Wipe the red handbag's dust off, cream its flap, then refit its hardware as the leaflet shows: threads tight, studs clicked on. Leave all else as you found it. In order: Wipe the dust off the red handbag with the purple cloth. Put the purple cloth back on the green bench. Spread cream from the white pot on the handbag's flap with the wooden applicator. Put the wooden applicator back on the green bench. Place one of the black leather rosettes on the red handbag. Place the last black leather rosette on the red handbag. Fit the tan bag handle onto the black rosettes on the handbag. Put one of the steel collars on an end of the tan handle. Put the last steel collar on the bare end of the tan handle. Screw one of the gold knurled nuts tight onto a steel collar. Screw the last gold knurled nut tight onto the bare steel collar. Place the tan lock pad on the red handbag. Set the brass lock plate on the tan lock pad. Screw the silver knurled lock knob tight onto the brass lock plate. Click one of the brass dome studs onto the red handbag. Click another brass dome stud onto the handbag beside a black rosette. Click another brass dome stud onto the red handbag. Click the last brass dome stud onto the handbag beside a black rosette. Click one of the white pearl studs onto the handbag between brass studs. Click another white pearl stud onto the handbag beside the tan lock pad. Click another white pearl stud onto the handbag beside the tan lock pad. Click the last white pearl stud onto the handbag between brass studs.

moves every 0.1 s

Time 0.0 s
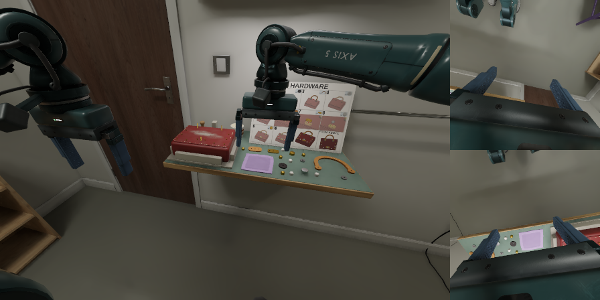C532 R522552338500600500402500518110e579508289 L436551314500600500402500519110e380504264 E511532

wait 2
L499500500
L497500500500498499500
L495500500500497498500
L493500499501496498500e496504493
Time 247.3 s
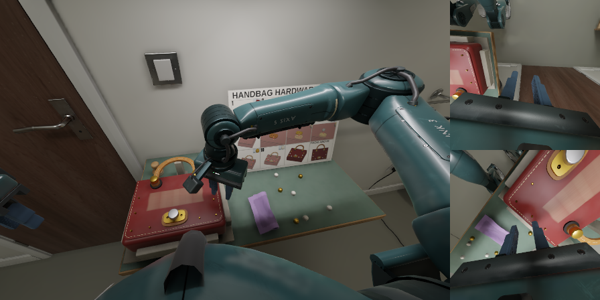C543 R500594309500600500406500534029e571532321 L401580282500600500400500498030e366537217 E490543

R551510524500489499500
R550511524500489500500
R550511524500489500500e548504477
R551510524500489499500
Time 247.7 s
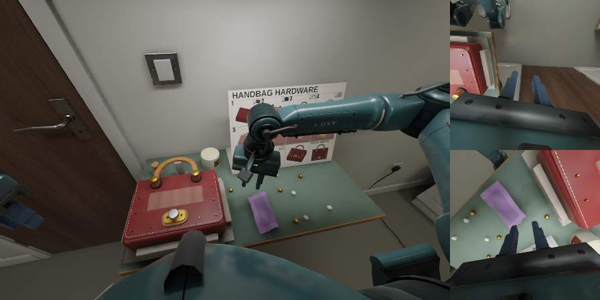C543 R521599320499600500402499519029e593535313 L401580282500600500400500498030e366537217 E490543

R551509525501488499500
R551510524500488499500
R551511524500489500500
R550511524500489500500
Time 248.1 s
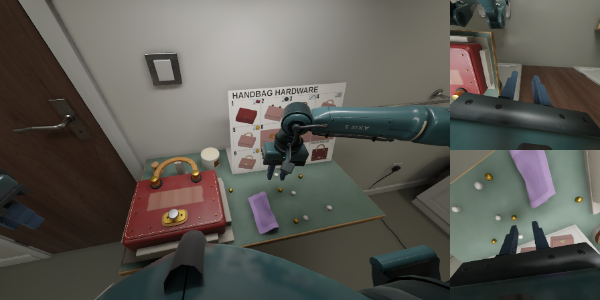C543 R542603330499600500400499503029e609537302 L401580282500600500400500498030e366537217 E490543

R551511524500488499500
R551510524500488499500
R549513524500488500500
R546516522500488500500
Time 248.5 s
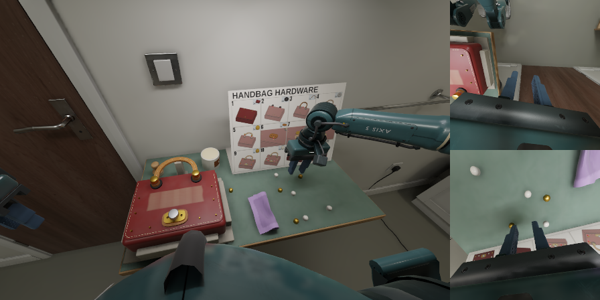C543 R560607339500600500401499487029e618539292 L401580282500600500400500498030e366537217 E490543

R533518516e507501492
R519518509501497499500
R507512504
hold
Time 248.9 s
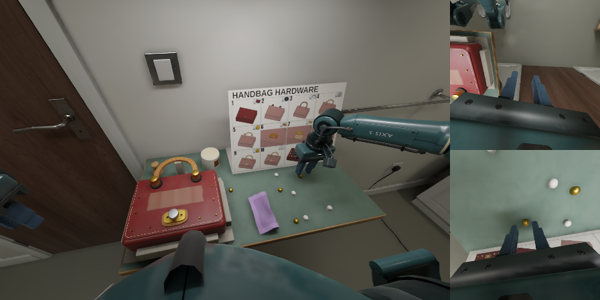C543 R570614344500600500402500481029e619540290 L401580282500600500400500498030e366537217 E490543

R500500500500500500500
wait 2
R499506499
R498512499
R499514499
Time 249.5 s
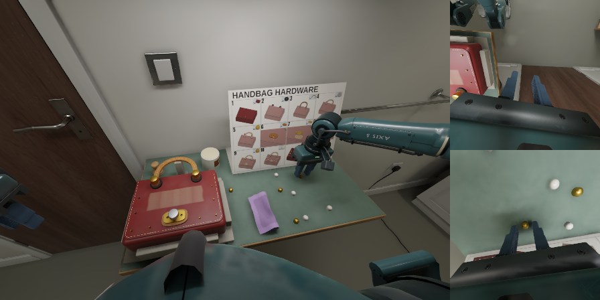C543 R570617344500600500402500481029e619541290 L401580282500600500400500498030e366537218 E490543

R500511500
R500506500
hold
hold
R500500500500500500471
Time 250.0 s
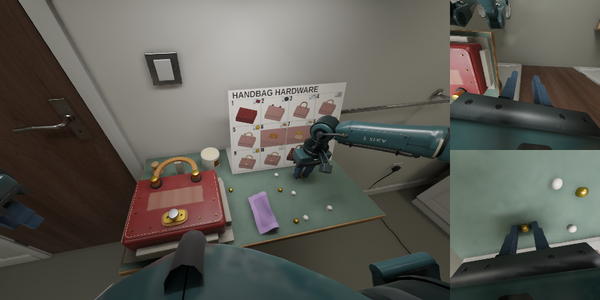C543 R570619344500600500402500481029e619542291 L401580282500600500400500498030e366537218 E490543

hold
hold
hold
hold
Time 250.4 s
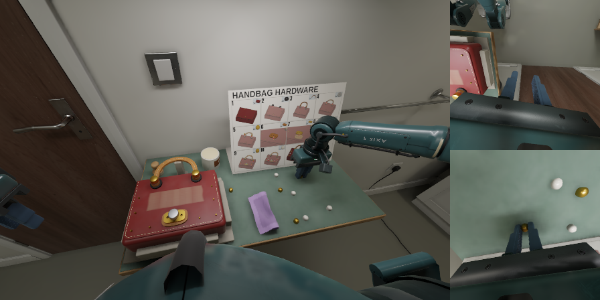C543 R570619344500600500402500481014e619542291 L401580282500600500400500498030e366537218 E490543

hold
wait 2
R491490495
R481480488
R468476481
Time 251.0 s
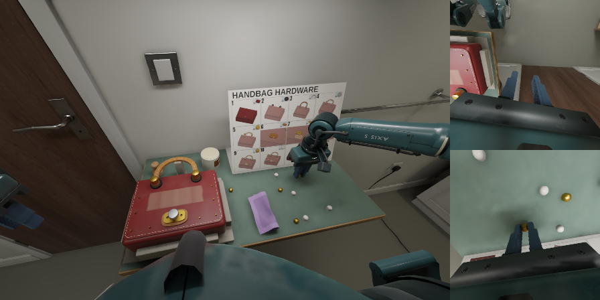C543 R565614340500600500402500481014e619541291 L401580282500600500400500498030e366537218 E490543

R459479476
R454482472
R453484471e485493518 Le500500499
R453484471e481492522
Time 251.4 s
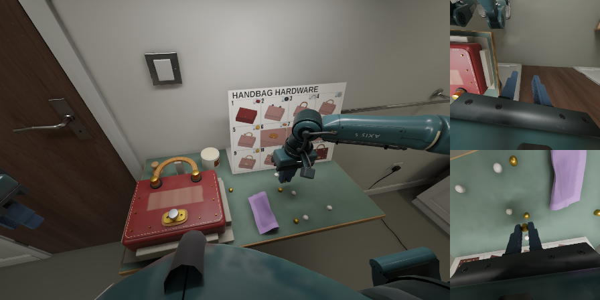C543 R546606328501600500402501481014e614539297 L401580282500600500400500498030e366537218 E490543

R453484472e476493525
R453484472500500501500e474494525
R453485472e467492527
R454485472
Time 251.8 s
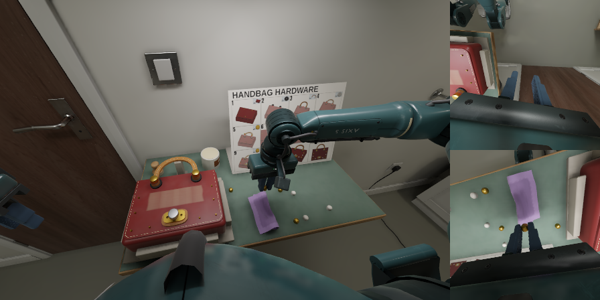C543 R526600316500600501402500481014e602536307 L401580282500600500400500498030e366538218 E490543

R454484472
R453484471
R452484472
R453484472e448488519
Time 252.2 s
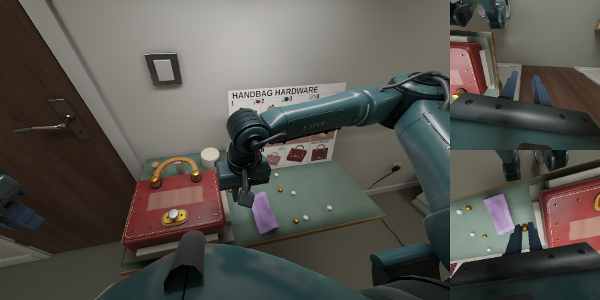C543 R509594305500600501402501481014e583532318 L401580282500600500400500498030e366537218 E490543

R457485473e448486513
R465488479
R475492485
R487496493
